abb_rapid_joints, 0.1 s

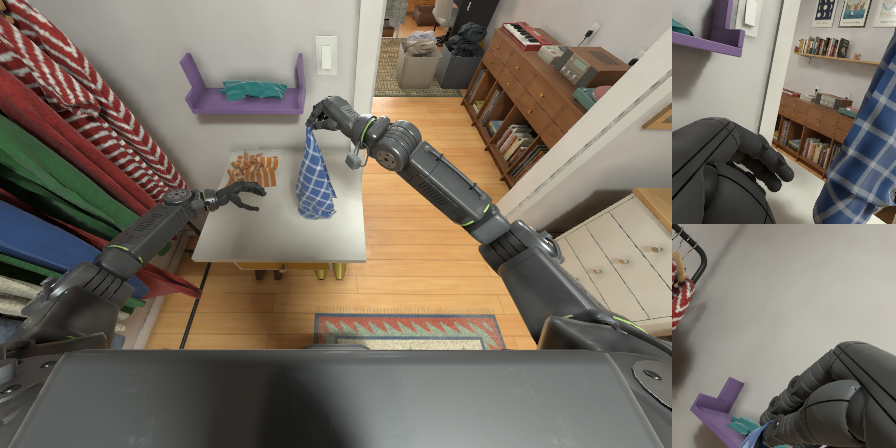R joints 49 27 -50 104 41 -25 26, 581 54 1226, 39 69 -60, 53 37 77, 0, tips 12 37 105, 20 43 106, 4 42 107, -10 38 102, -23 40 92. L joints 34 45 -45 60 143 -56 -44, 552 236 991, -14 -85 -51, -92 30 -26, 41, tips 13 -13 104, 17 -66 105, 4 -66 105, -11 -66 102, -23 -68 92. Torso joints 868. Base. Head 0 57. Camera 124 2 1529, 54 0 -84, 0 -100 0
T_ROB_R: MoveAbsJ [48.7,26.9,-50.0,103.9,41.5,-24.5,26.4], vmax, fine, tool0;
T_ROB_R: g_MoveTo 0.0;
T_ROB_R: Set_thumb [12.2,36.6,105.3];
T_ROB_R: Set_index [19.7,43.1,105.7];
T_ROB_R: Set_middle [4.4,41.7,106.6];
T_ROB_R: Set_ring [-10.3,37.9,102.4];
T_ROB_R: Set_little [-23.3,39.7,91.6];
T_ROB_L: MoveAbsJ [33.9,45.5,-44.9,60.0,143.0,-55.8,-44.4], vmax, fine, tool0;
T_ROB_L: g_MoveTo 40.7;
T_ROB_L: Set_thumb [12.7,-12.6,104.5];
T_ROB_L: Set_index [17.4,-65.6,105.3];
T_ROB_L: Set_middle [3.9,-66.2,105.2];
T_ROB_L: Set_ring [-10.6,-66.1,102.0];
T_ROB_L: Set_little [-23.1,-67.6,91.7];
Set_torso [867.7];
Set_base [0.0,0.0,0.0];
Set_head [0.1,57.3];

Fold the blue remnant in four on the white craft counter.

T_ROB_R: MoveAbsJ [51.1,28.3,-52.7,103.1,45.8,-22.5,24.6], vmax, fine, tool0;
T_ROB_R: g_MoveTo 0.2;
T_ROB_R: Set_thumb [14.4,54.3,99.3];
T_ROB_R: Set_index [17.2,34.2,102.3];
T_ROB_R: Set_middle [3.9,35.2,103.7];
T_ROB_R: Set_ring [-10.3,37.8,102.4];
T_ROB_R: Set_little [-22.7,39.4,91.2];
T_ROB_L: MoveAbsJ [33.8,45.2,-44.9,59.5,143.5,-56.3,-44.0], vmax, fine, tool0;
T_ROB_L: g_MoveTo 41.0;
T_ROB_L: Set_thumb [13.1,-12.7,103.9];
T_ROB_L: Set_index [17.5,-65.3,106.1];
T_ROB_L: Set_middle [3.9,-66.3,105.2];
T_ROB_L: Set_ring [-10.7,-66.2,102.0];
T_ROB_L: Set_little [-22.7,-67.4,91.6];
Set_base [-0.1,0.1,0.0];
